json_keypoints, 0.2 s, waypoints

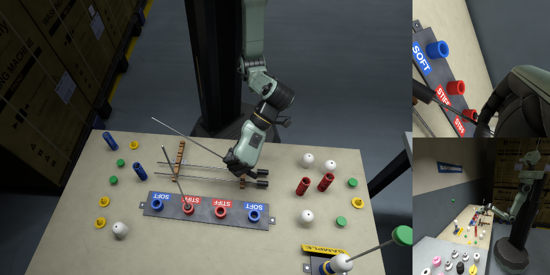R 405 -377 140, -43 -44 -79, 70 -72 2, 0, tips 22 48 128, 25 63 130, 8 54 76, -14 52 67. Base. Camera 712 -630 888, -48 28 -83, 60 79 -8
{"arm": {"points": [456.2, -323.6, 234.2, 397.8, -369.7, 139.5, 411.8, -384.0, 140.0], "thumb": [22.1, 47.7, 127.5], "index": [25.2, 63.3, 129.7], "middle": [8.3, 53.9, 76.0], "ring": [-13.6, 52.2, 67.4]}, "base": [0.0, 0.0, 0.000]}

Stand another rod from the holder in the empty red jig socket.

{"arm": {"points": [481.9, -335.7, 233.7, 413.4, -392.4, 152.6, 427.6, -406.5, 153.0], "thumb": [24.7, 63.4, 118.8], "index": [28.6, 48.4, 120.0], "middle": [8.3, 53.9, 75.9], "ring": [-13.6, 52.3, 67.4]}, "base": [0.2, 0.0, 0.001]}
